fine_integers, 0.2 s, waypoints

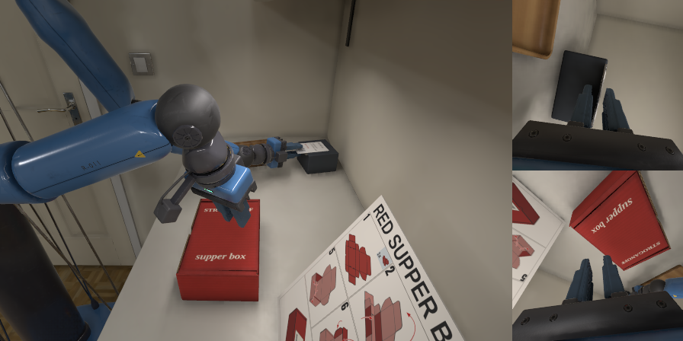R 603 121 196, 4 37 -93, -99 11 0, 20. L 551 654 73, 55 82 -15, 8 12 99, 20. Base. Camera 801 -215 518, -37 78 -51, 91 42 -1
60313,12103,19603,-18884,21125,3628,1974,55124,65436,7290,6172,20369,17601,1990,0,0,0

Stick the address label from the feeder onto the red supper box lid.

60302,12088,19609,-18877,21114,3636,1974,55111,65424,7314,6180,20369,17601,0,-2,-8,-2
